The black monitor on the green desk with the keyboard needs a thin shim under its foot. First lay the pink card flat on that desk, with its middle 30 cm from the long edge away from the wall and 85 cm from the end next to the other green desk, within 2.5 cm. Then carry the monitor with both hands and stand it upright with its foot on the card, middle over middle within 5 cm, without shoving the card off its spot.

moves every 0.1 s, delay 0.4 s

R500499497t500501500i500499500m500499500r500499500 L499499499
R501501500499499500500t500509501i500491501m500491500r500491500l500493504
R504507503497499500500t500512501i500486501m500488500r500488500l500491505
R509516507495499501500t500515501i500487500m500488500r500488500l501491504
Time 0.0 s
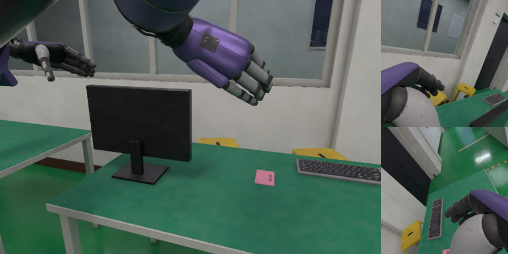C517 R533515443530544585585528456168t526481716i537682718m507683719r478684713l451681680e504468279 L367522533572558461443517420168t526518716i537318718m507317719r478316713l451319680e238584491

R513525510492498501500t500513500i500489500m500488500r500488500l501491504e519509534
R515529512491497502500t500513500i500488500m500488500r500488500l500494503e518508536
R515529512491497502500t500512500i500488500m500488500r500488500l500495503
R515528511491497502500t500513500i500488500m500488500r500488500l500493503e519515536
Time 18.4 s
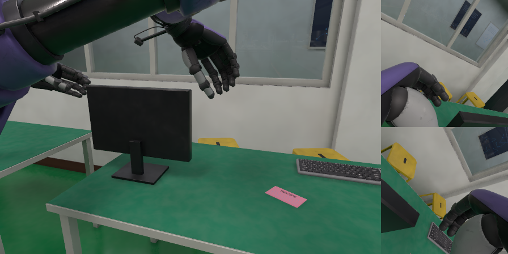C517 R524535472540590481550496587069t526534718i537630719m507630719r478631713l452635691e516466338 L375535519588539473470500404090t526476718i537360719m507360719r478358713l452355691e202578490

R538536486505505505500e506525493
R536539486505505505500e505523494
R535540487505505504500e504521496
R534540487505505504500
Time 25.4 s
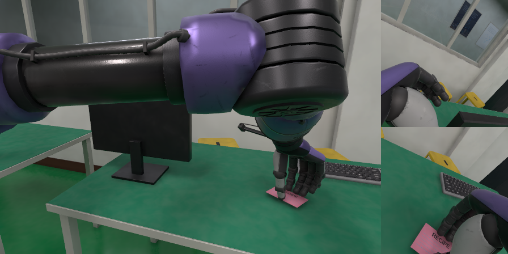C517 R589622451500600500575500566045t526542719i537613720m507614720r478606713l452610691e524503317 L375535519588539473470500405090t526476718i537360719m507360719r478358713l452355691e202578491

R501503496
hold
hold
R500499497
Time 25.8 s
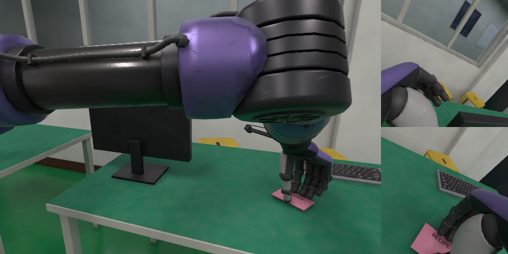C517 R593622448500600500575500566045t526542719i537613720m507614720r478606713l452610691e524504316 L375535519588539473470500405090t526476718i537360719m507360719r478358713l452355691e202578491

hold
hold
hold
R499498498t501510498i500497499m500496499r500502500l499502500
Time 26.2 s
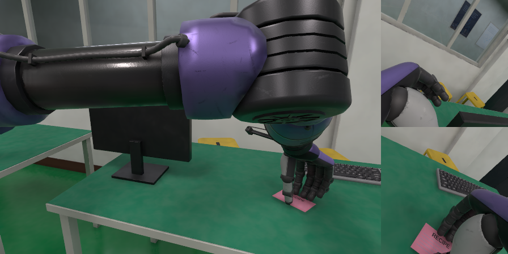C517 R593623447500600500575500566045t526542719i537613720m507614720r478606713l452610691e524505316 L375535519588539473470500405090t526476718i537360719m507360719r478358713l452355691e202578491

Rt501502499i500506500m500505499r500512500l499512501
Rt500492499i500515500m500509499r500520500l499523500
Rt500488499i500515499m500509498r501514499l500523500
R500497498i500513500m500513500r500515500l501514499
Rt500495500i500506500m500514500
Rm500508500
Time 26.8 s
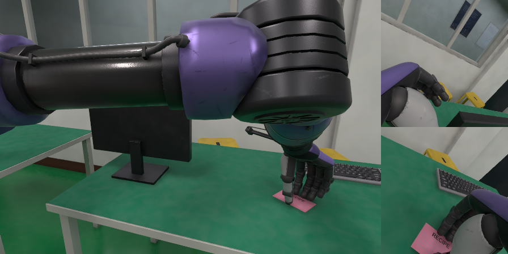C517 R593623447500600500575500566046t526543718i537615720m507616720r478610713l451614692e524505316 L375535519588539473470500405090t526476718i537360719m507360719r478358713l452355691e202578491

Rm500501500
hold
hold
R499491497
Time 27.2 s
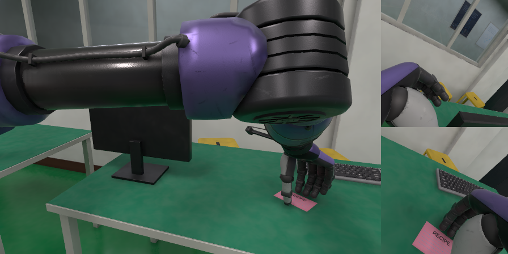C517 R594623447500600500575500566074t526532717i537632720m507632719r478631713l452636691e524505316 L375535519588539473470500405090t526476718i537360719m507360719r478358713l452355691e202578491

R497482498
R492470500499499499500
R486462503498498498500
R478456506497497497500e501486512
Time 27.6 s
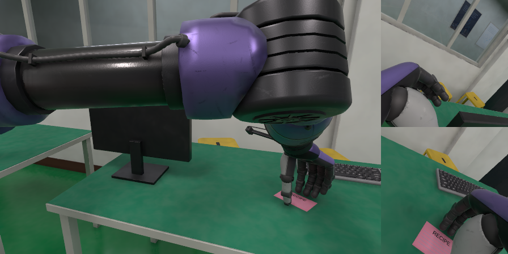C517 R594623447500600500575500566076t526531718i537632720m507633719r478633713l452637691e524504316 L375535519588539473470500405090t526476718i537360719m507360719r478358713l452355691e202578491

R473454507495496497500e501483515
R469454508495495497500
R468454509494495497500
R468455509494495497500
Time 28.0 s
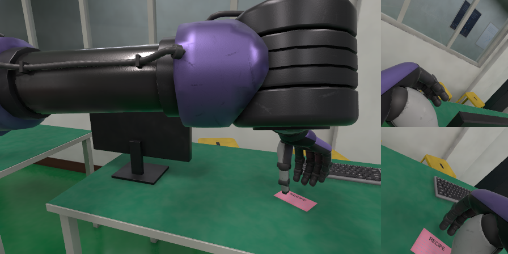C517 R590610449503600500574497567075t526531718i537632720m507633719r478633713l452637691e523506311 L375535519588539473470500405090t526476718i537360719m507360719r478358713l452355691e202578491

R468455509494495497500
R467456509494495497500
R467456510494495497500
R465457511494495497500e498456534
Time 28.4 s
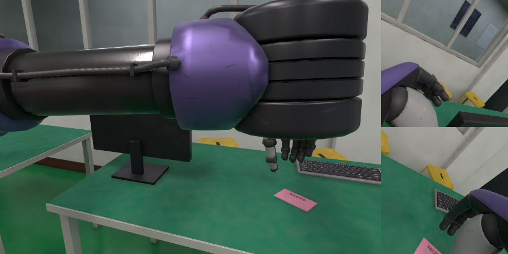C517 R578590453512599496571494571075t526531718i537632720m507633719r478633713l452637691e523506308 L375535519588539472470500405090t526476718i537360719m507360719r478358713l452355691e202578491

R464457511494495497500e497456535
R463459511494495496500e495454536
R463458512494495496500e493451537
R461460512494495495500e491451539
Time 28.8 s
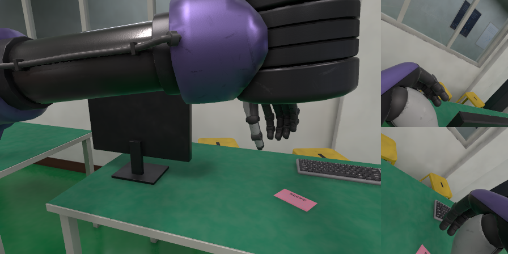C517 R565571458519598492566493575075t526531718i537632720m507633719r478633713l452637691e523498311 L375535519588539473470500405090t526476718i537360719m507360719r478358713l452355691e202578491

R460461513494494495500e489452538
R458463513494494495500e486452541
R458464514494494494500e484452542
R455466515495494494500e481453544
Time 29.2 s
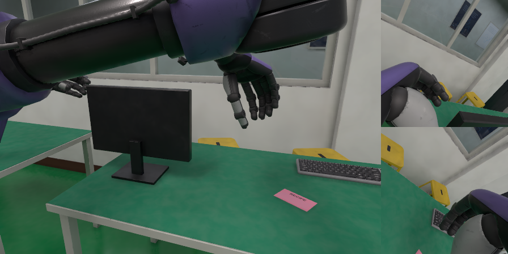C517 R552556462527596487561494579075t526531718i537632720m507633719r478633713l452637691e521485318 L375535519588539473470500405090t526476718i537360719m507360719r478358713l452355691e202578491

R454468515495494494500e479455545
R453471515494494494500e477458546
R452474516494494493500e475460548
R450478516494494493500e472462549
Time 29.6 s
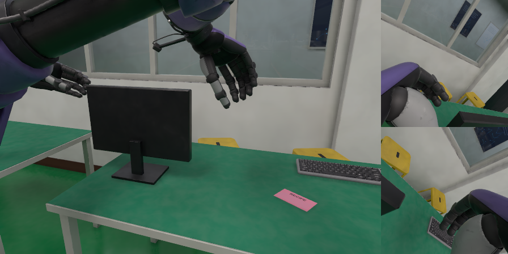C517 R533538468539591483553494585075t526531718i537632720m507633719r478633713l452637691e517468328 L375535519588539473470500405090t526476718i537360719m507360719r478358713l452355691e202578491

R448480517495493493500e470465550
R447484516494493493500e468468551
R447489517494493493500e473480554
R451495516495493493500e483498555
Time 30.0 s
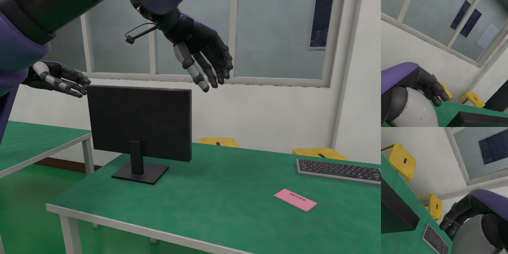C517 R514527475550584479545495589075t526531718i537632720m507633719r478633713l452637691e508451341 L375535519588539473470500404090t526476718i537360719m507360719r478358713l452355691e202578491

R458499514495494494500e491510551
R471501508496496497500e492510541
R481501505498497499500e492505529
R491499502499499500500e495503519
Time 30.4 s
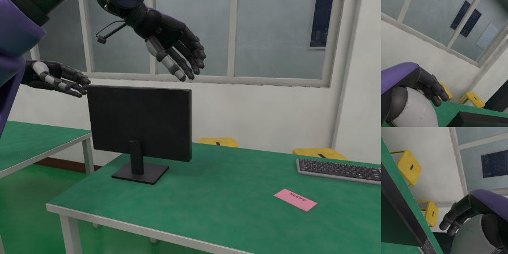C517 R492520482562576478536498593075t526531718i537632720m507633719r478633713l452637691e495437357 L375535519588539473470500404090t526476718i537360719m507360719r478358713l452355691e202578491

hold
hold
hold
hold
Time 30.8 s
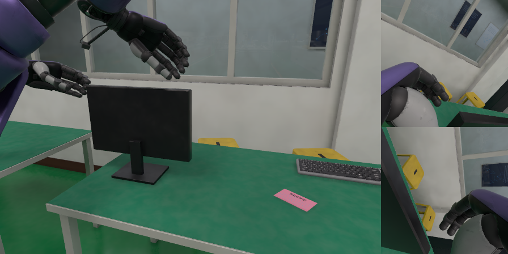C517 R481520487568570479530500595075t526531718i537632720m507633719r478633713l452637691e491437370 L375535519588539473470500405090t526476718i537360719m507360719r478358713l452355691e202578491

hold
hold
R500499499
hold
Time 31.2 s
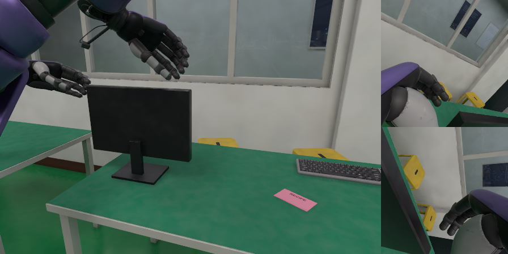C517 R481520486567571478531501595075t526531718i537632720m507633719r478633713l452637691e491438371 L375535519588539473470500405090t526476718i537360719m507360719r478358713l452355691e202578491

hold
R500504499t500506500i500494500m500495500r500494500l500495500 L503500498t500491500i500508500m500508500r500508500l500508500
R503510498 L508502498t500488500i500512500m500512500r500512500l500512500
R506518497t500505500i500494500m500495500r500494500l500495500 L514505497t500488500i500512500m500512500r500512500l500511500
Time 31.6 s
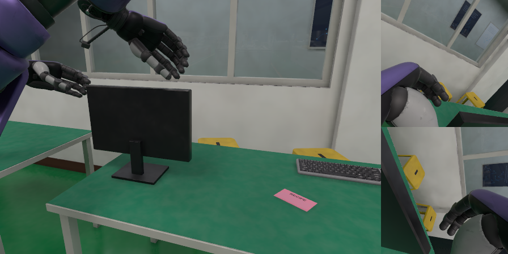C517 R481520487567571478531500595075t526531718i537632720m507633719r478633713l452637691e491438371 L375535519588539473470500405090t526476718i537360719m507360719r478358713l452355691e202578491

R508524497501499500500i500498500m500499500l500497500 L518506497500500500500t500498500i500502500m499500500r500506500
R508527496t501511498i500494499m500497499e508517513 L519506494t501488498i500506499m500502499r500504500l500504500
R508527496t500502500i500498500m500499500e507518515 L519507493t500497500i500502500m500503500
R508526496t500508499i500495499m500497500e506517515 L518507493t500491498i500507499
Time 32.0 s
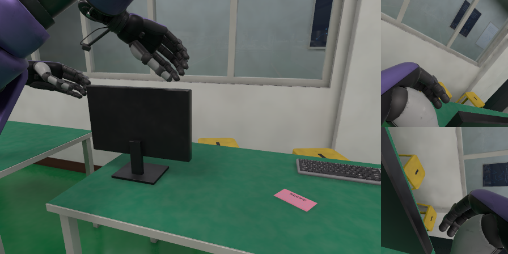C517 R482523487567571478531500595065t526536718i537627720m507628719r478628713l452632691e491438371 L378536519588539473470500405070t527466718i537370719m507370719r478368713l452365691e203578491

R508526496t499496501i500503500m500499501e505516514 L518508493t499504501i500500501m500501501
R507523496e504515514 L516506493m500501500
R506520496500500500500e503514514 L515506493
R504514497t500498500 L510503495t500501500i500499500
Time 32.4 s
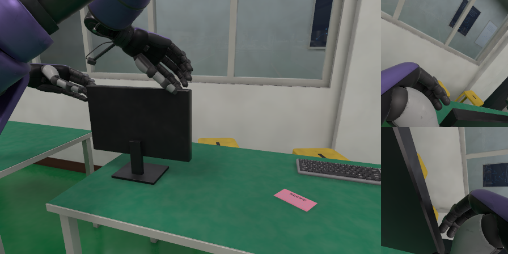C517 R486534486568571479530500595056t527542717i537622719m507626719r478626713l452630691e495443372 L386539517588539472469500405058t527458717i536375719m507374719r478374713l452370691e211581491

R502509497 L506502496
R500503498
hold
hold
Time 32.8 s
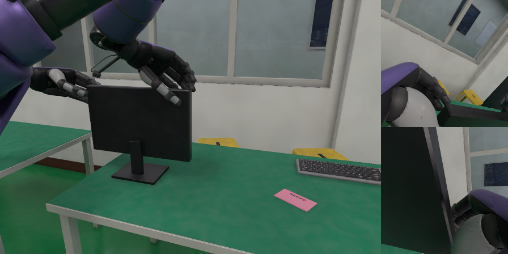C517 R489543485568571479530500595059t526540718i537625719m507625720r478626713l452630691e498447373 L392542515588539472470500405060t526461718i537375720m507375719r478374713l452370691e217583491

hold
hold
hold
R500499499t500505500i500496500m500494499r500494500l500495500 L500499499t500496500i500506499m500505500r500505500l500505500
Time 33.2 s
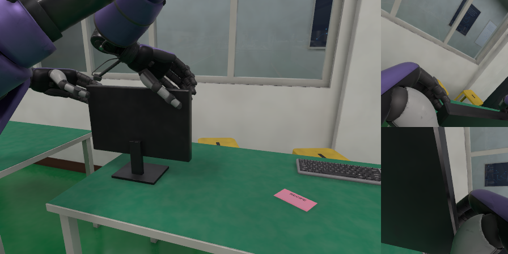C517 R489546484568570479530500595060t526539718i537625719m507625720r478626713l452630691e498448373 L394543515588539473470500405060t526461717i537375720m507375719r478374713l452370691e219584490

L501499498
Ri500496500m500495500r500494500l500495500 L501499498t500496500i500505500m500504500r500505500l500505500
R500499498t500504500i500496500m500496500r500494500l500495500 Lt500496500i500503500m500505500r500505500l500505500
Ri500496500m500496500r500494500l500495500 Li500504500r500505500l500505500
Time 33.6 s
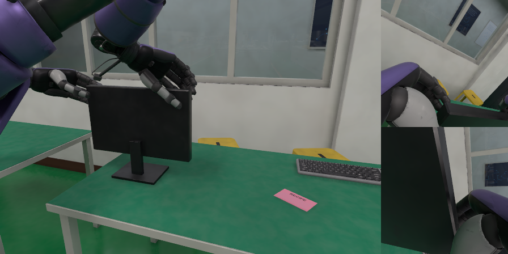C517 R489546484568571479530500595060t526539718i537625719m507625720r478625713l452630691e498448373 L394543515588539473470500405060t526461717i537375720m507375719r478374713l452371691e219584490

Rt500504500i500496500m500495500r500494500l500495500 Lt500496500i500504500m500505500r500505500l500505500
Rt500504500i500496500m500496500r500494500l500495500 Lt500496500i500504500m500505500r500505500l500505500
Rt500504500i500496500m500496500r500494500l500495500 Lt500496500i500504500r500505500l500505500
Rt500504500i500496500m500495500r500499500l500495500 Lt500496500i500504500m500505500r500505500l500505500
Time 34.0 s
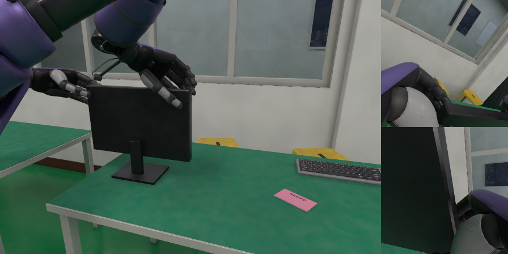C517 R490546484568571479530500595047t526545718i537619719m507617719r478616713l452622691e498449373 L394543515588539473470500405047t526455718i536382719m507382719r478381713l452378691e219584490

Rt500504500i500496500r500500499l500495500 Lt500496500i500504500m500505500r500505500l500505500
Rt500505500i500496500m500501500l500495500 Lt500496500i500504500m500505500r500505500l500506500
Rt500505500i500496500m500501500l500495500 Lt499500500i500504500m500499500r500499500l500506500
Rt500506498i500498499m500497499r500499500l500498500 Lt500494498i500502499m500502499r500502499l500502500
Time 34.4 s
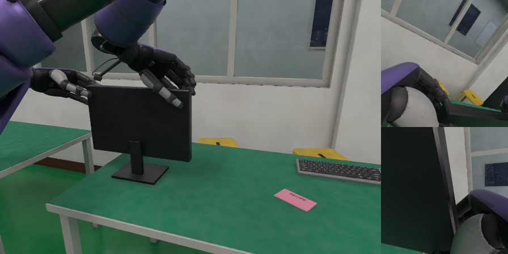C517 R490546484568571479530500595037t526550718i537614719m507612719r478611714l452616691e498449373 L394543515588539473470500405037t527451718i536387719m507388719r478388713l452385691e219584490

Rt502517495i500492497m500492498r500497499 Lt501480494i500508497m500505497r500503499
Rt503529490i499485495m500489496r500496499 Lt503469490i499515495m500510496r500504499
Rt503532489i499484495r500495499 Lt503467490i499516495r500505498
Ri499483495m501489496 Li499516495m501510497
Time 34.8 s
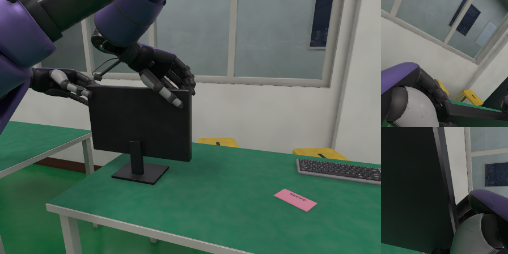C517 R490546484568571479530500595032t526553718i537611720m507612719r478612713l452609691e498448373 L394543515588539473470500405033t526449718i536390720m507390720r478390713l451392691e219584490

hold
Rr501495498 Lt503469490i500517495
Lm500510496
hold
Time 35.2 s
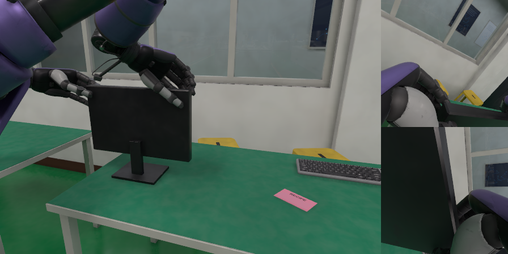C517 R490546484568571479530500595029t526555717i536610719m506610719r478611713l452609691e498449372 L394543515588539473470501405029t526446717i536391719m507390719r478391713l451391691e219585490

R499496499 L500496499
R500491499 L500492499
R501485498 L501485498
R504478497 L504478496
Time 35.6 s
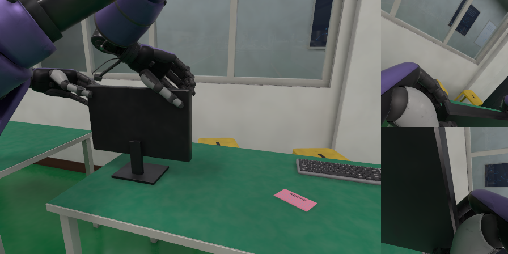C517 R490546484568571479530500596029t527555717i537610719m507610719r478610713l452609691e499449372 L394543515588539473470501405029t527446717i537391719m507391719r478391713l451391691e219585490

R511476493t502532489i499484495m500490497r500497499e503502498 L511475492t504468490i499516495r501504499
R519480489e507506493 L519478489500501500500
R528486486e511510488 L530486487e531492506
R535491485500502500500e513514485 L536493485e537497502
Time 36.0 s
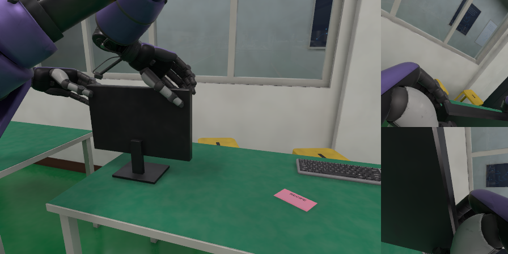C517 R491545484567571479529501596029t528555717i537610719m507610719r478609712l452609691e499448371 L395541515588539472470500405029t525446717i537391719m507390719r478390713l451391691e220584491

R539492483 L540496484e540501498
R540494481501502499500 L541495482500500499500e542501497
R541494481 L542494482e542499496
R541495481501502499500 L542495482500500499500e541498494
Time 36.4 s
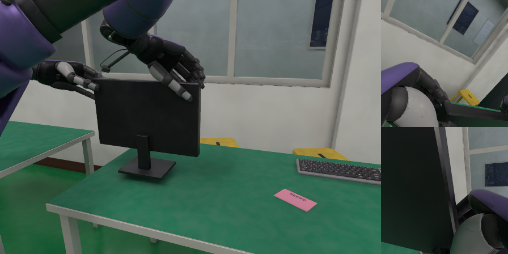C517 R501539480567571479529501596029t528555717i537610719m507610719r478610712l452609691e503450362 L405535512587540471469500405029t525446717i536391719m507390719r478390713l451391691e230579494

R540494481 L542494482e540498493
R540494481500503499500 L541494482500500499500e540497492
R540494481 L541495482e539497491
R541493482 L542494482500500499500e539495490
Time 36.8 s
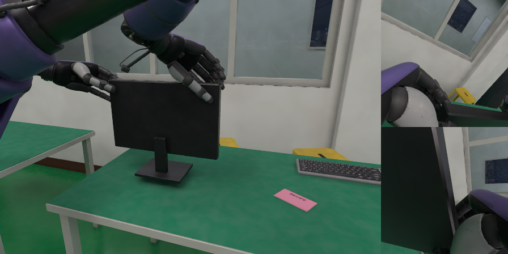C517 R519539473567571479530500595029t528555717i537610719m507610719r478609712l452609691e511458347 L424535505587540470468499405029t525446717i536391719m507390719r478390713l451391691e248579494

R540493481501502499500 L541495482e538495489
R540493481 L541493482e532485495
R540493481501502499500 L541494482e524468507
R540493481 L541493482501500499500e520453515
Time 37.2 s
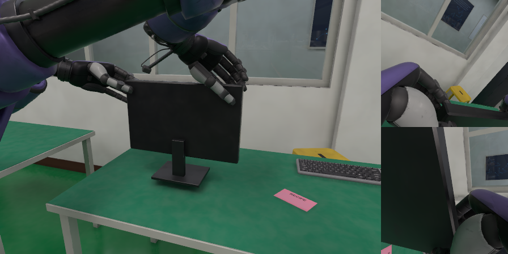C517 R537539466566571477531501595029t528555717i537610719m507610719r478609712l452609691e516468334 L443536499586540469466499406029t525446717i536391719m507390719r478390713l451391691e265576491

R539493481501502498500 L541494483e520447515
R539493481501503498500 L540493483500500499500e523446510
R539491482 L540493483e525443506
R539491483 L540493483e528441501
